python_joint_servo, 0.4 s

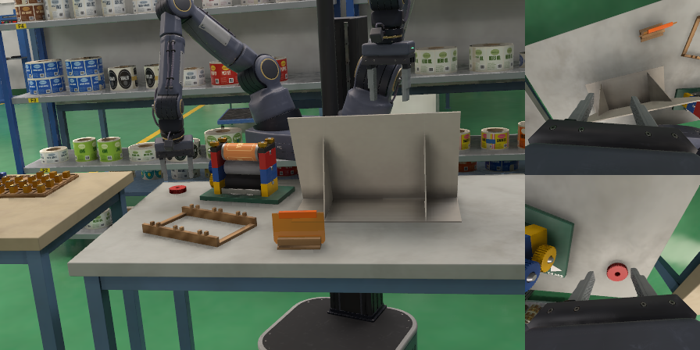R joints 18 38 1 113 -48 44 -10, 360 -331 65, -20 -14 -97, 58 -82 0, 66. L joints 8 12 -7 90 -19 74 -10, 427 373 323, 0 0 -100, -1 -100 0, 66. Torso joints 595. Base. Camera 1878 925 565, -82 -51 -26, -51 85 -8
right.servo_j([0.321, 0.669, 0.023, 1.969, -0.844, 0.765, -0.179])
right.gripper.move(0.066)
left.servo_j([0.132, 0.208, -0.118, 1.572, -0.327, 1.288, -0.172])
left.gripper.move(0.066)
torso.move(0.595)
base.move(0.000, 0.000, 0.000)

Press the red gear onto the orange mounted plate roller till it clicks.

right.servo_j([0.303, 0.896, -0.031, 1.622, -0.632, 1.186, -0.058])
